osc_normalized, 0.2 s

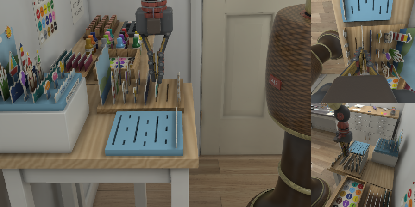R 559 -12 872, 0 0 -100, 95 -31 0, 1. Camera 808 943 1261, -22 -87 -43, -96 26 -4

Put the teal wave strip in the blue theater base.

[0.071, 0.246, 0.055, 0.000, 0.000, 0.000, 1.00]
